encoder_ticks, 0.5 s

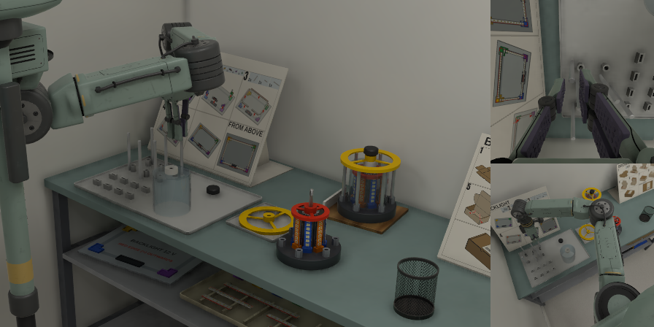R joints 32 99 -94 92 -81 86 147, 763 129 122, 0 0 -100, -100 -3 0, 19. Torso joints 587. Camera -604 -1301 827, 70 61 -37, 67 -75 2
2413,3178,975,3091,1125,3022,3723,19,587

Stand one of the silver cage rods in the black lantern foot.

2413,3167,962,3094,1113,3008,3725,19,587
